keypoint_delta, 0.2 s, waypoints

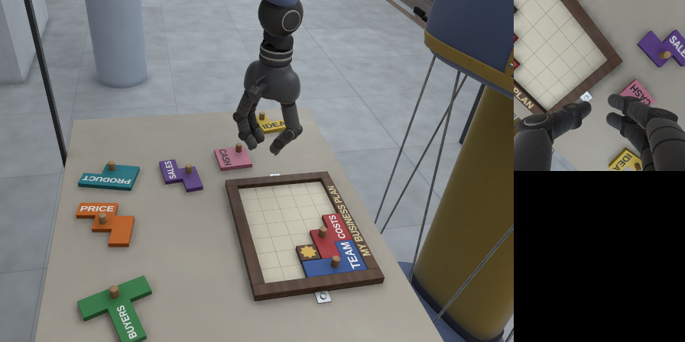R 51 530 796, -2 100 0, -86 -2 52, 23, tips 0 -24 177, 15 22 178, -15 22 178. Camera 620, 4 61 79, 100 -6 0

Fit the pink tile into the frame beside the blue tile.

R472506548493499502501498498t500500500i500500500
